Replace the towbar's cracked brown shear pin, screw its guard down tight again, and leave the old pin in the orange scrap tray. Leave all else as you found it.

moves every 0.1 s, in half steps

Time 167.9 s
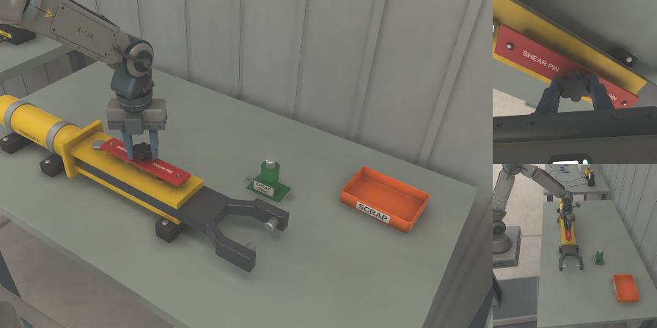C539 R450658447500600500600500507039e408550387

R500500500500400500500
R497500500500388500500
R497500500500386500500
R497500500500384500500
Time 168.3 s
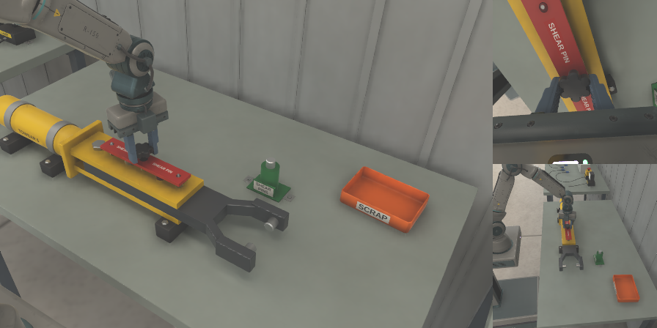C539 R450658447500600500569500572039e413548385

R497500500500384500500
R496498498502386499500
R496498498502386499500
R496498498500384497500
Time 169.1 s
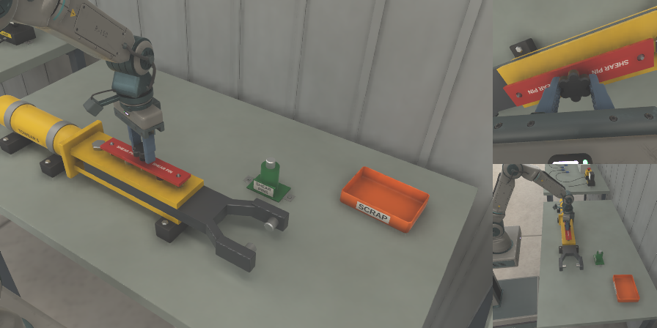C539 R450658448500600500425500566039e422548381

R496498495499384498500
R496498495499386498500
R496498495499386498500
R496498495499386498500
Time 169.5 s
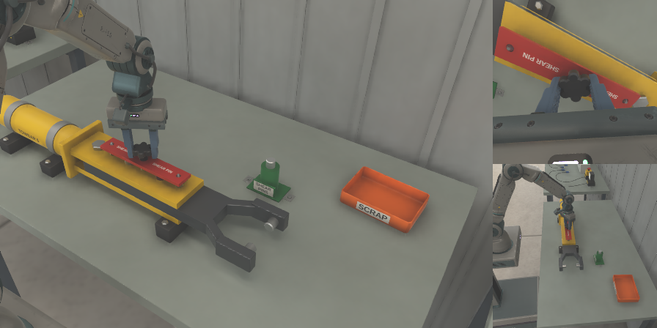C539 R450658448499600500400499492039e426548379

R498498494499386498500
R498498494500384497500
R499498496500384497500
R499498496500386497500
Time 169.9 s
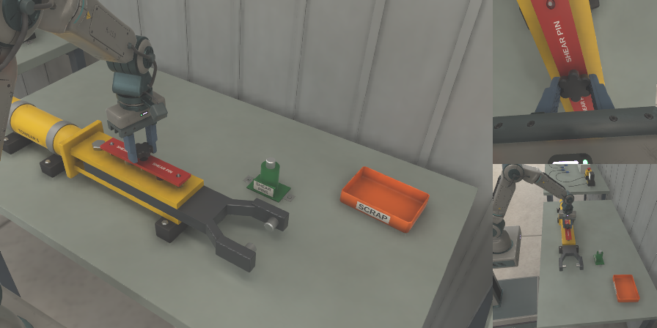C539 R450658448499600500437499422039e431548377

R499498496500386497500
R499498496500386497500
R499498498500386497500
R499498498500386497500
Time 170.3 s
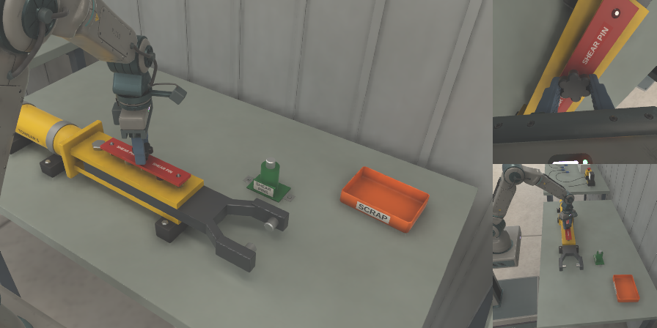C539 R450658447499600499512500401039e435549376

R499498498502408499500
R499498498502452499500
R499498498502486499500
hold
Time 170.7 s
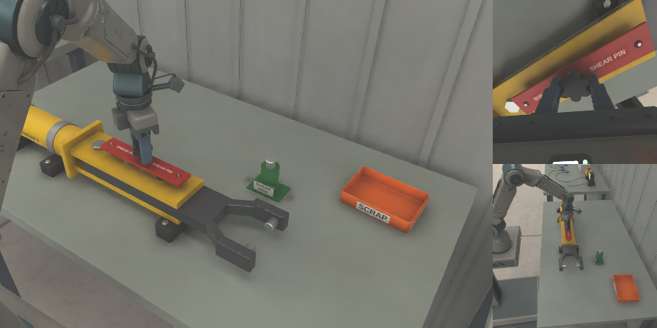C539 R450658447499600500551500414039e438550375

hold
R499498498502500499514
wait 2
R500498500502502499500
hold
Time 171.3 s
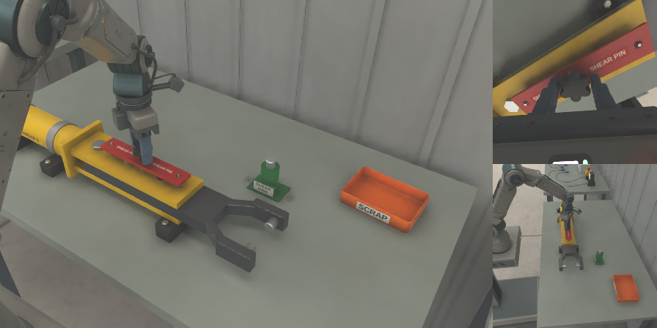C539 R450658447500600500552500414053e438550375

hold
R500500500500524500500
R500500500500568500500
R500500500500602500500
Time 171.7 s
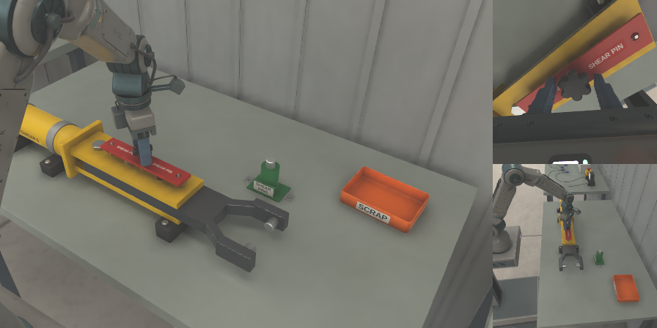C539 R450658447500600500533500406053e437549375

R500500500502614499500
R500500500503614500500
R500500500501614502500
R502500499501614502500
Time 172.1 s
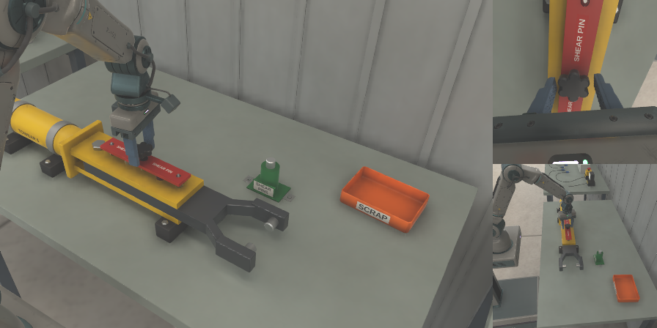C539 R450658447500600500455500411053e431548377

R500500500500614500500
R499500498500614500500
R500500500501614502500
R502500499501614502500
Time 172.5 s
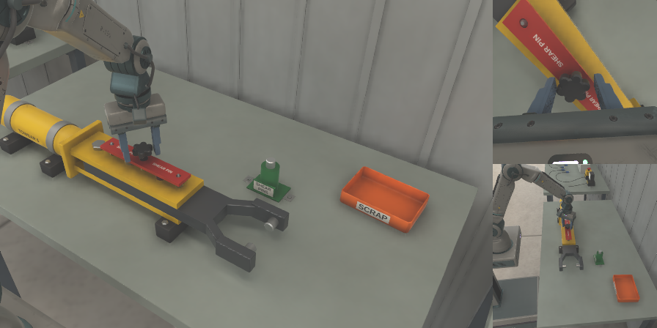C539 R450658447500600500405500470053e427547378

R502500499501614502500
R500500500498614501500
R500500500498614501500
R500500500500614500500
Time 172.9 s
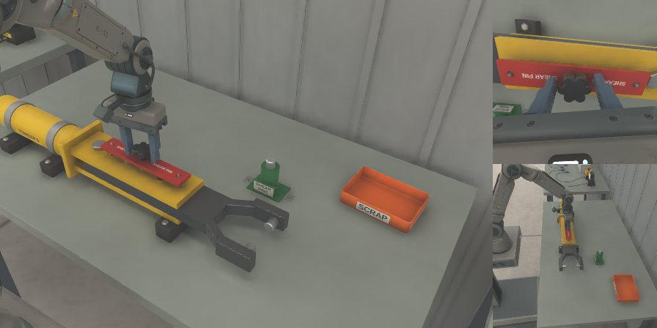C539 R450658447500600500412500548053e423547380

R500500500501614502500
R500500500501614502500
R500500500500614500500
R500500500500614500500
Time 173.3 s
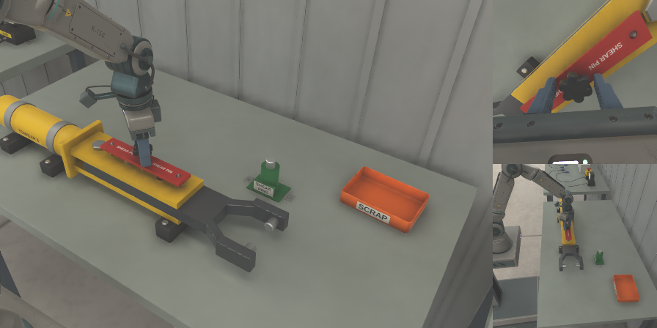C539 R450658447500600500474500597053e418548382

R500500500500614500500
R502500499501614502500
R500500500501614502500
R500500500500614500500e469504513
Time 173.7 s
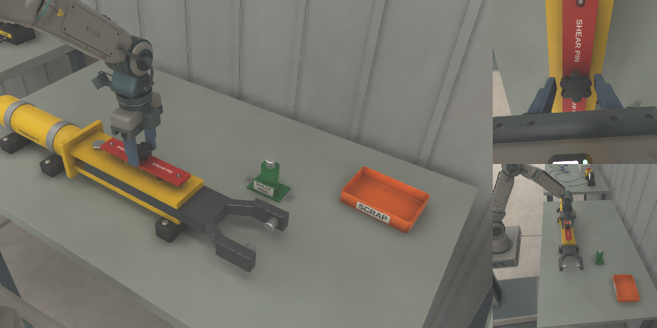C539 R450658447500600500551500586053e414548384

R500500500500614500500
R500500500500614500500
R502502499500614500500
R502502499500590500500
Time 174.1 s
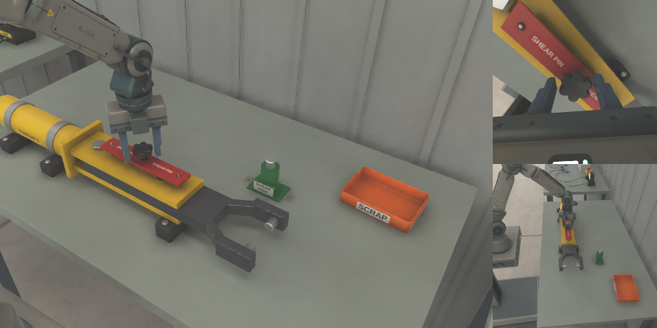C539 R450658447500600500597500522053e408549387

R500500500500548500500
hold
hold
R500500500500498500460
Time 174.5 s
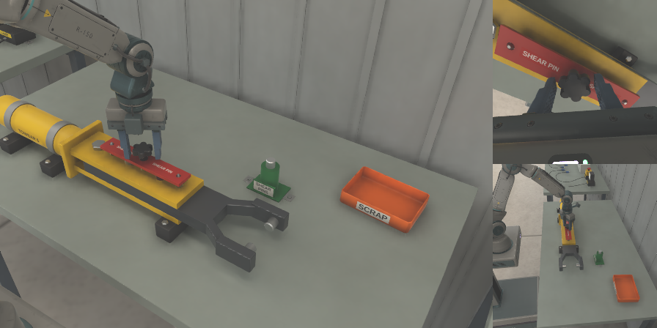C539 R450658447500600500600500501053e407550387

R500500500500500500460
R500500500500500500460
hold
R500500500500476500500
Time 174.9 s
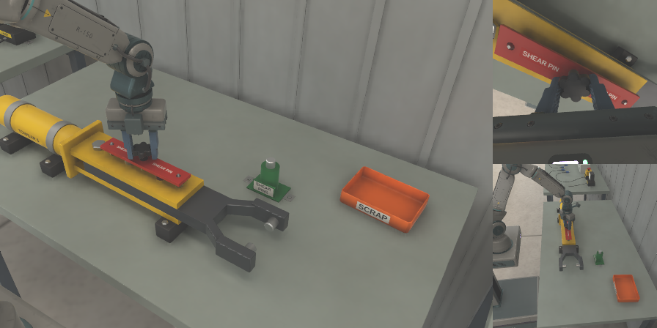C539 R450658447500600500600500502039e407550387

R500500500500432500500
R498500501500400500500
R498498501500386500500
R497498500500386500500
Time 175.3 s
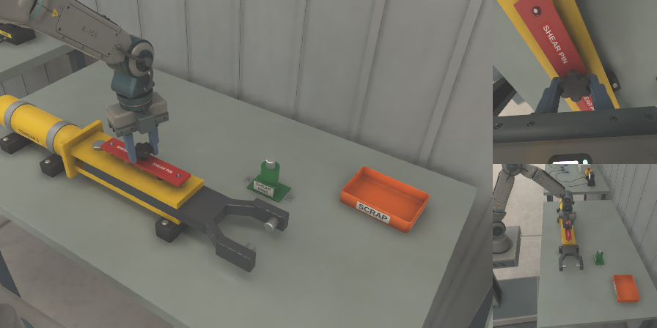C539 R450658447500600500576500565039e411549385

R497498500500386500500
R497498500500386500500
R496498498499384498500
R494498500500384497500
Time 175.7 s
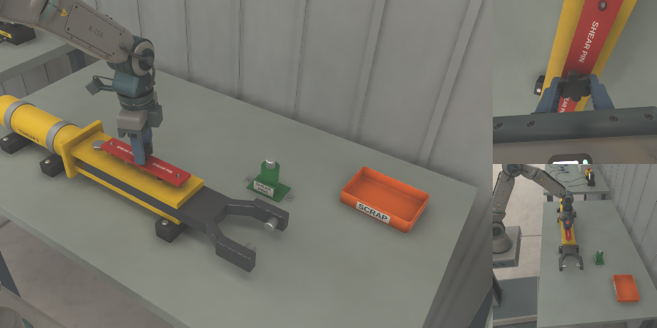C539 R450658448500600500506500600039e416548383

R494498500502384499500
R495498497500386500500
R495498497500386500500
R496498495500386500500
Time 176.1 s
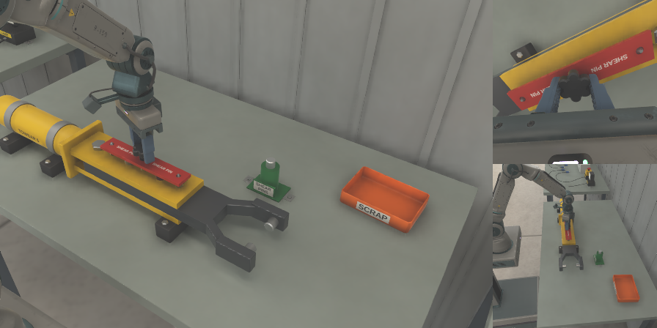C539 R450658448500600500432500573039e420548381

R496498495499384498500
R496498495499384498500
R496498495499386498500
R496498495499386498500
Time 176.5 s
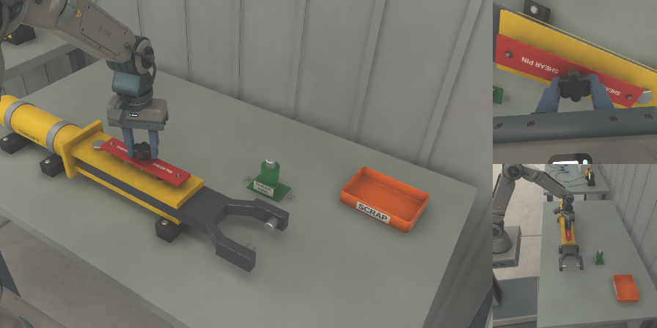C539 R450658448500600500400500502039e424548380

R498498494499386498500
R498498494499384498500
R498496494499386498500
R499496496500386497500
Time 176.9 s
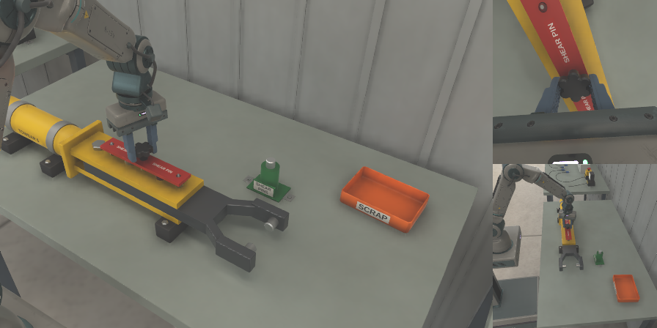C539 R450658448499600500430499429039e429548378

R499496496500386497500
R499496496500386497500
R500498497500386497500
R500498497500384497500
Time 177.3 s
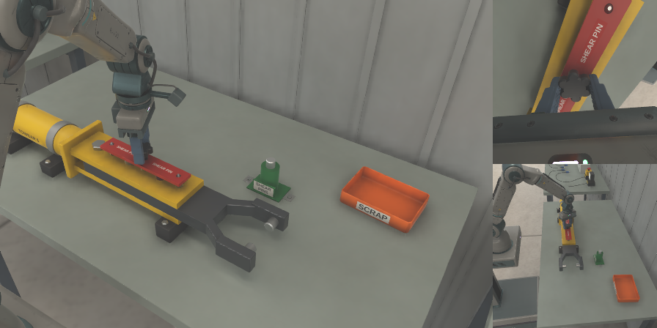C539 R450658448499600500502500400039e434549376

R500498497500384497500
R499498498502410499500
R500498500502452499500
hold
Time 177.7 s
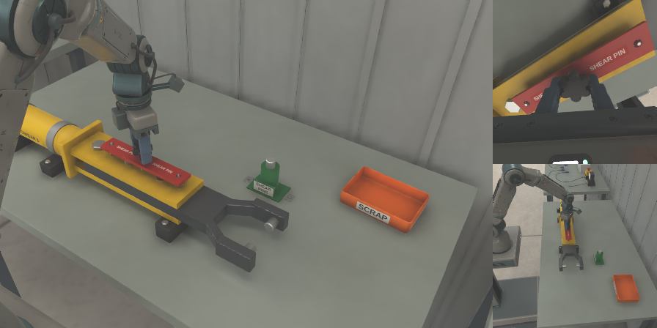C539 R450658447500600500551500414039e437549375

hold
hold
R500498500502502499514
hold
hold
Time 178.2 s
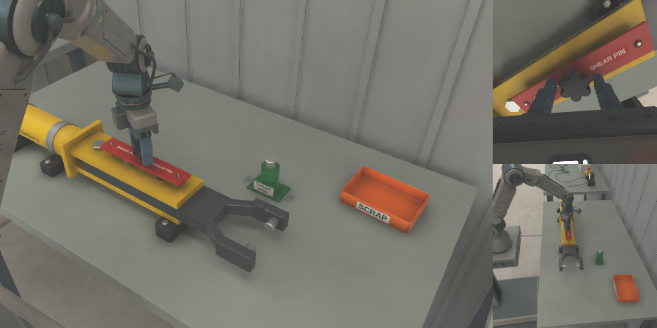C539 R450657447500600500551500414053e437549375

R500500500500500500500
R500500500500524500500
R500500500500566500500
R500498500500600500500
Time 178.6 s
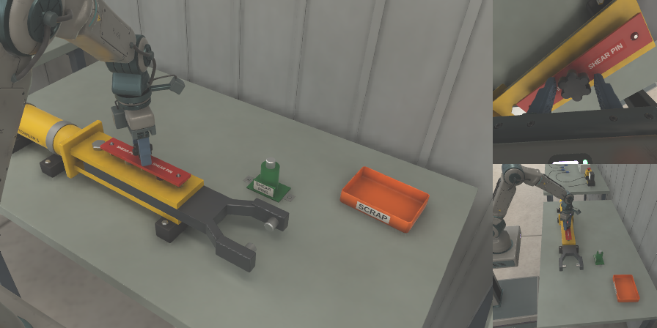C539 R450657447500600500533500406053e436549375

R500500500501612502500
R500500500501614502500
R502500499500614500500
R500498500500614500500
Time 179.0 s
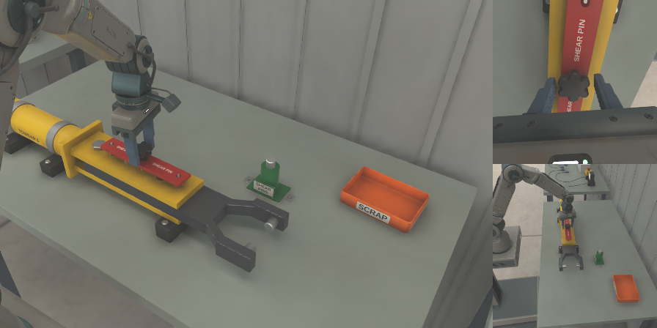C539 R450657447500600500456500410053e431548377

R500500500500614500500
R500500500500616500500
R500500500500614500500
R500500500501614502500
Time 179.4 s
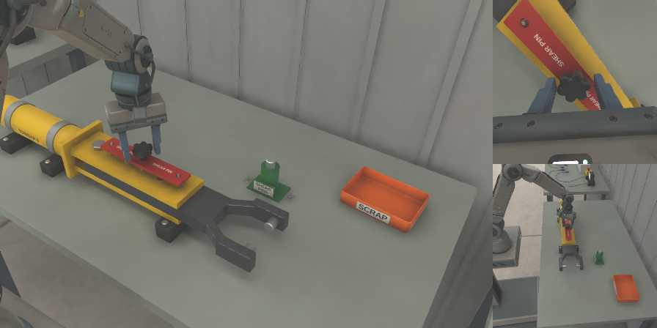C539 R450657447500600500405500470053e426548379

R502500499501614502500
R502500499500614500500
R500500500500614500500
R500500500500614500500
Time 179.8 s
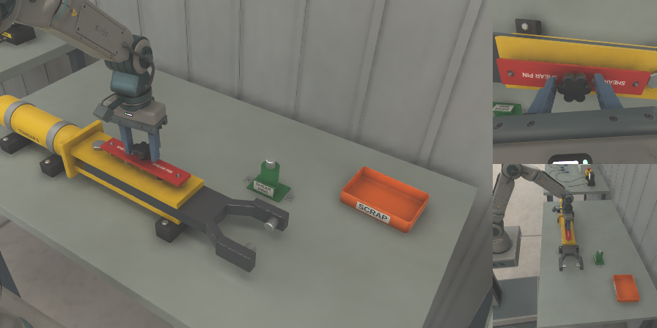C539 R450657447500600500412500548053e422547380

R500500500501614502500
R500500500501614502500
R500500500500614500500
R502502499500614500500
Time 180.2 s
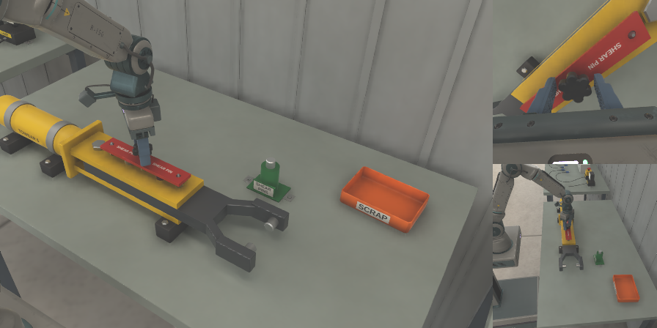C539 R450657447500600500474500596053e418548382

R500502500500614500500
R499500498501614502500
R500500500501614502500
R502500499500614500500
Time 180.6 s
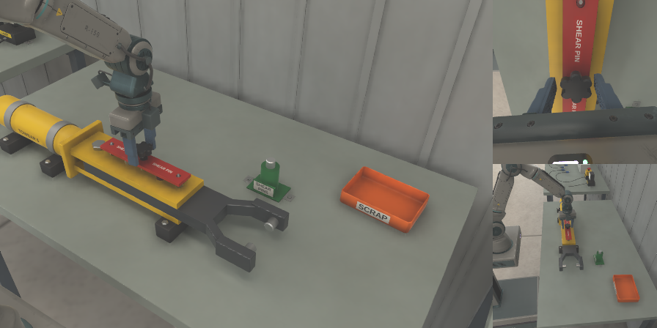C539 R450658447500600500551500586053e414548384

R500500500500614500500
R500500500500614500500
R502500499501616502500
R502500499500592500500
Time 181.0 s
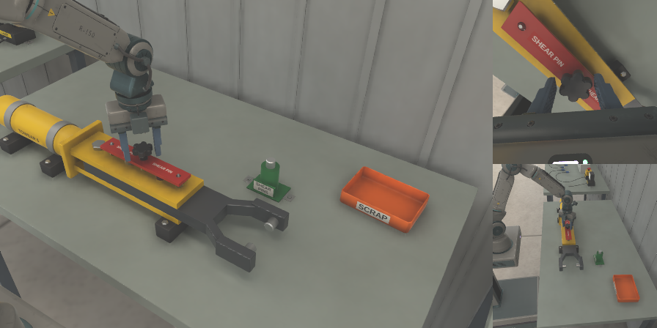C539 R450658447500600500598500522053e409549386

R500500500500548500500
hold
hold
R500500500500498500460
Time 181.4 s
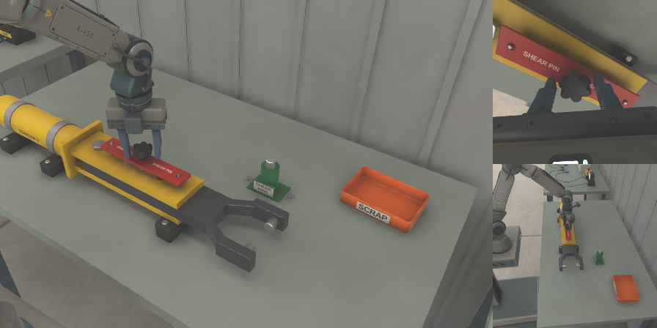C539 R450658447500600500600500501053e407549387

R500500500500500500460
R500500500500500500460
hold
R500500500500476500500
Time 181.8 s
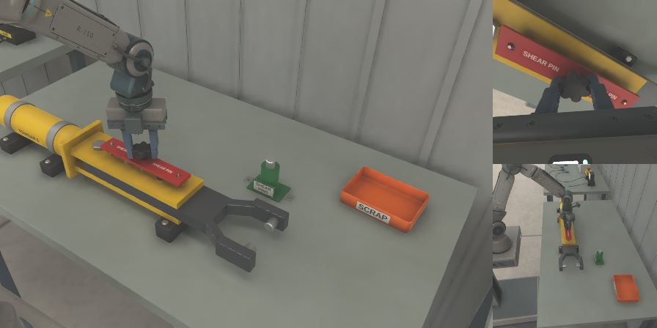C539 R450658447500600500600500501039e407549387

R500500500500432500500
R499500498500398500500
R499498498500386500500
R497498500499386498500
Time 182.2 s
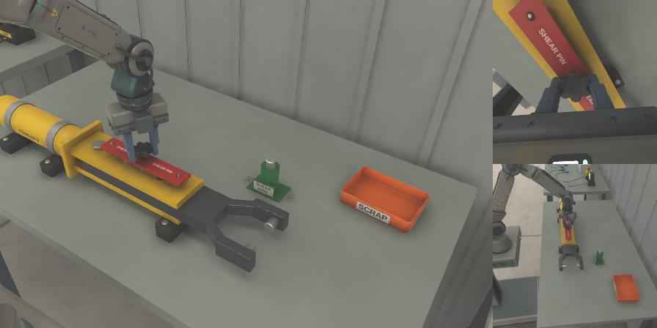C539 R450658447500600500582500557039e411548385

R497498500499386498500
R497498500500386497500
R496498498502386499500
R496498498502384499500
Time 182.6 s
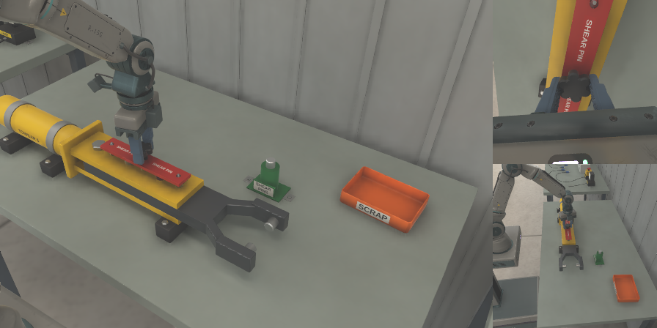C539 R450658448500600500516500599039e416548383

R496498498502384499500
R496498498502384499500
R495498497502386499500
R496498495500386497500
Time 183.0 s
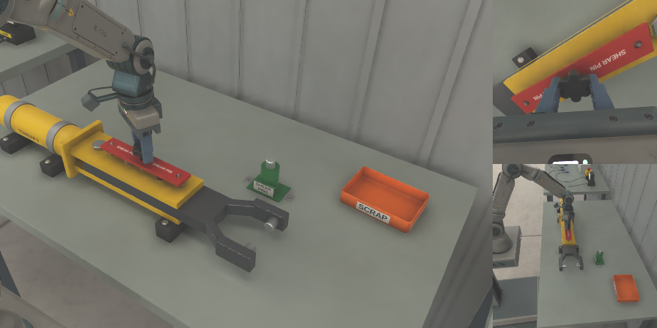C539 R450658448500600500440500580039e420548381

R496498495499386498500
R496498495499386498500
R496498495499384498500
R496498495499384498500
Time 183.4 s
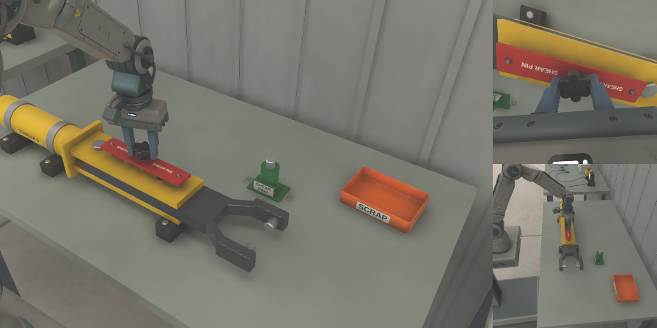C539 R450658448500600500401500512039e425547379

R496498495499386498500
R498498494499386498500
R498498494499384498500
R499498496497384497500
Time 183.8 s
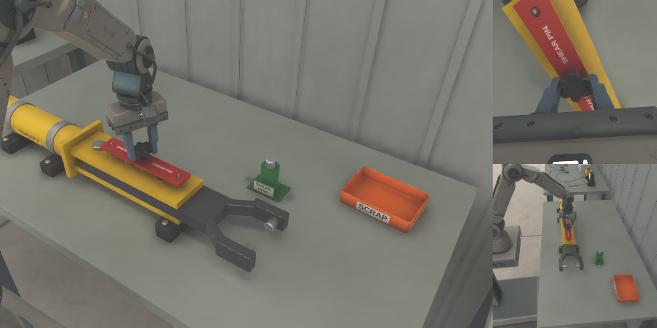C539 R450658448499600500423499436039e429548378

R499496496499386496500
R499498496500386497500
R499498496500386497500
R499498498500386497500
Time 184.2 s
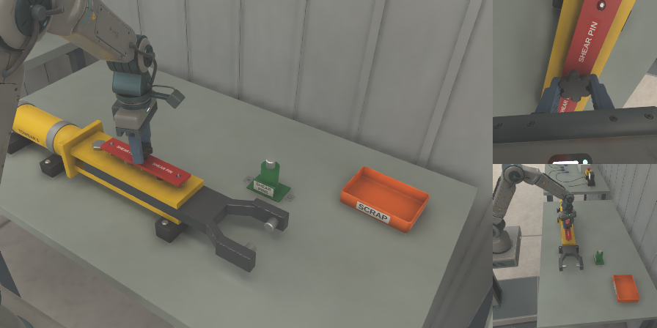C539 R450657448499600500492500400039e434549376

R499498498500386497500
R499498498500408497500
R499498498502452499500
hold
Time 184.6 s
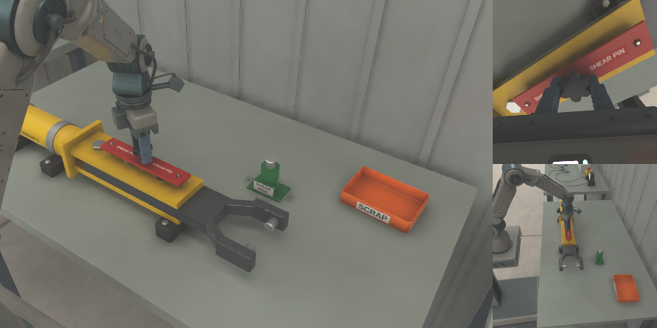C539 R450657447500600500551500414039e438549374

hold
R499498498500500500500
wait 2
R499498498500500500514
hold
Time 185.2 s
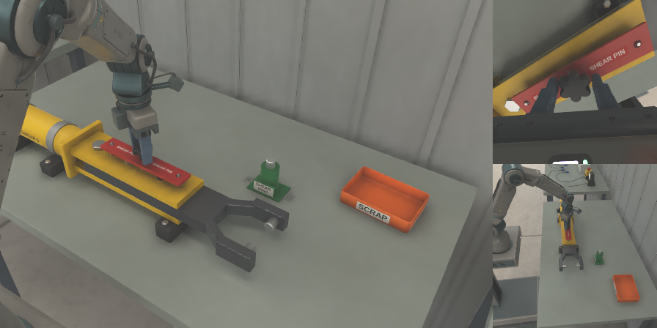C539 R450657447500600500552500414053e438549374

R500498500
hold
R500500500500526500500
R500500500500568500500
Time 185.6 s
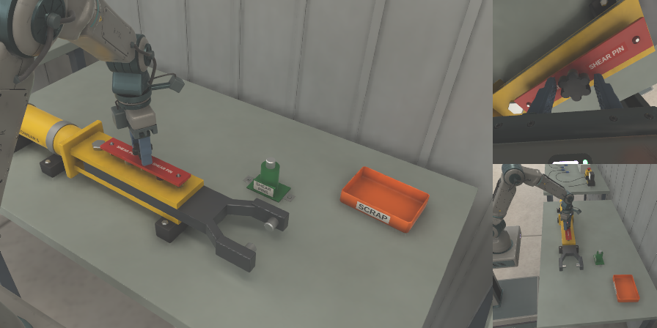C539 R450657447500600500541500409053e437549375

R500500500502600499500
R500500500502612499500
R500500500501614502500
R500498500501614502500
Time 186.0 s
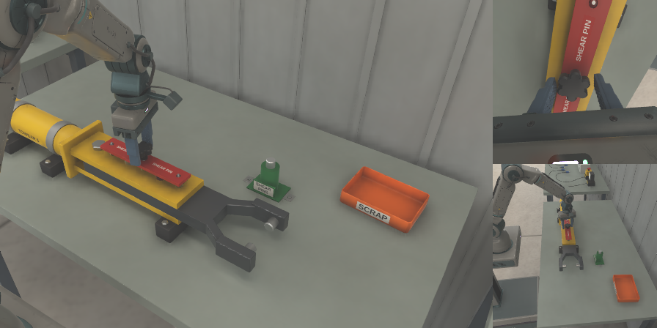C539 R450657447500600500465500406053e432548376

R502498499500614500500
R500500500500614500500
R500502500501614502500
R500500500501614502500
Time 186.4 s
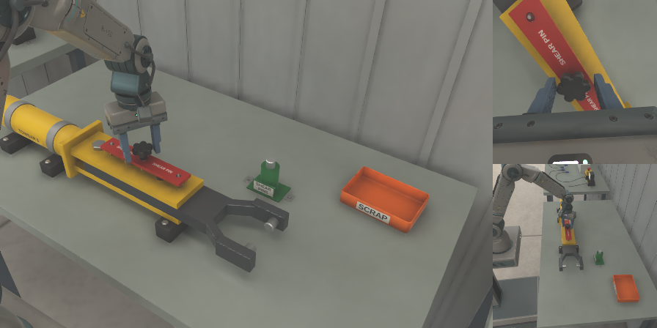C539 R450657447500600500408500460053e428547378

R502500499500614500500
R500500500500616500500
R500500500501614502500
R500500500501614502500
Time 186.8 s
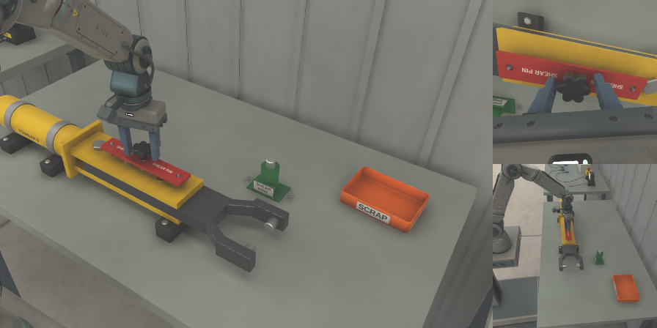C539 R450657447500600500408500539053e423547379

R502500499501614502500
R500500500500614500500
R500500500500614500500
R500500500501614502500
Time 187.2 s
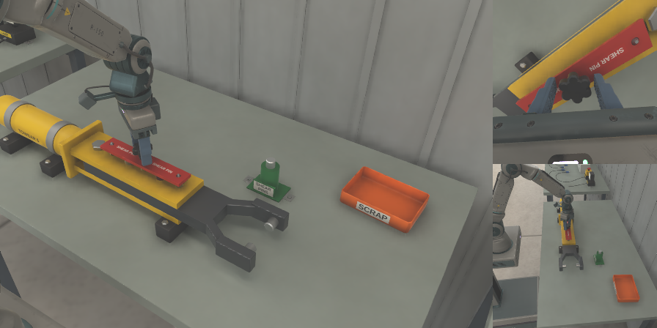C539 R450657447500600500464500593053e419547381

R502500499501614502500
R502500499501614502500
R500500500498614501500
R500502500498614501500
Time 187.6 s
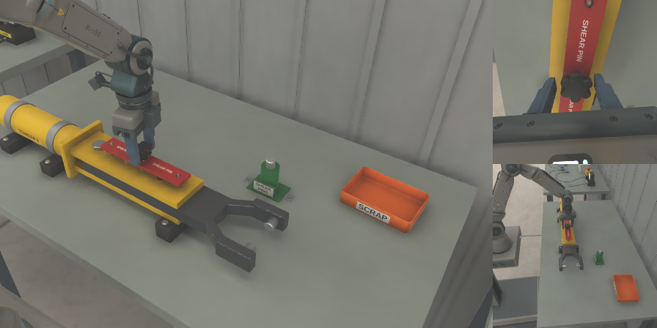C539 R450657447500600500542500591053e415548383

R500502500500614500500
R500500500500614500500e469504513
R500498500501614502500
R500500500500614500500
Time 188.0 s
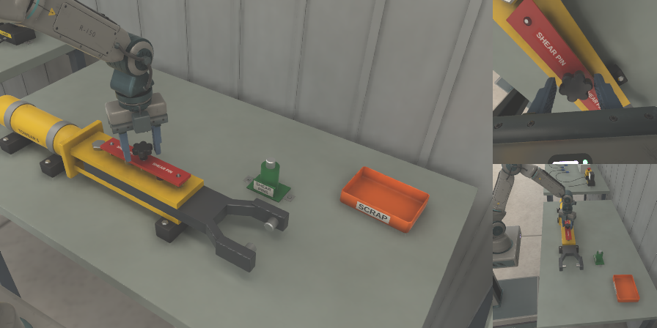C539 R450657447500600500595500532053e410549386

R502500499500590500500
R500500500500548500500
hold
hold
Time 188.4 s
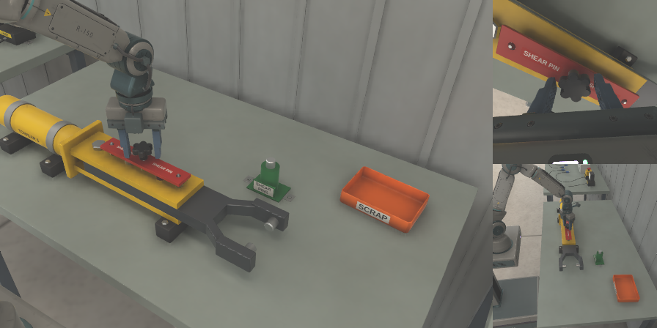C539 R450657447500600500600500501053e407549387

R500500500500500500460
R500500500500500500460
R500500500500500500460
R500500500500498500490
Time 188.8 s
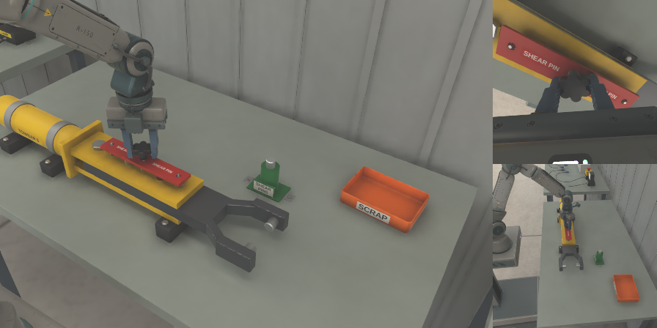C539 R450657447500600500600500501039e407549387

R500500500500474500490
R500500500500432500490
R500500500500398500500
R497500500502386499500
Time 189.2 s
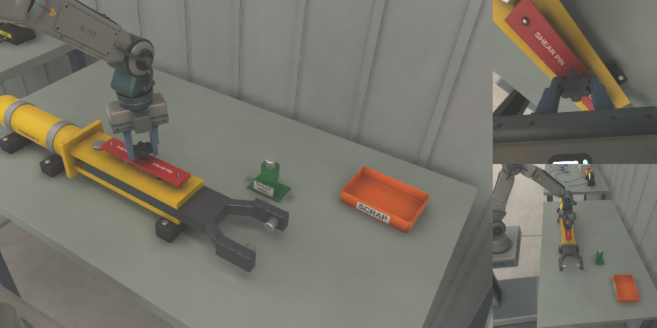C539 R450657447500600500587500549039e410549386

R497500500502384499500
R497498500500384497500
R497498500500382497500
R496498498500382497500
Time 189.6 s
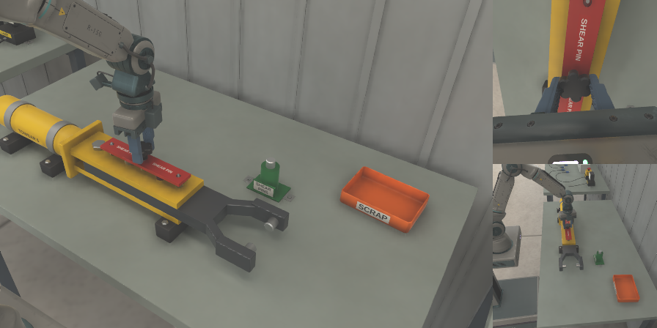C539 R450657448500600500523500597039e415548383

R496498498502384499500
R496498498502384499500
R495498497502384499500
R495498497502384499500
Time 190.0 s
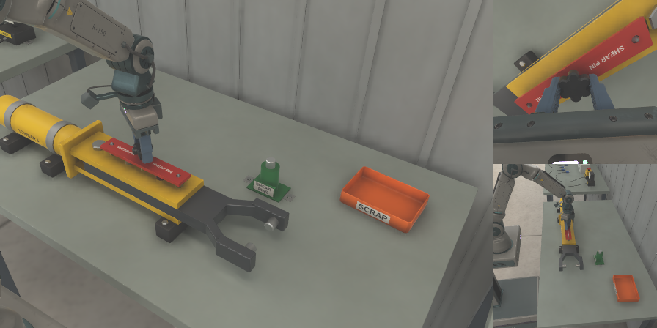C539 R450657448500600500445500584039e419548382

R496498495500382500500
R496498495500382500500
R496498495499384498500
R496498495499384498500
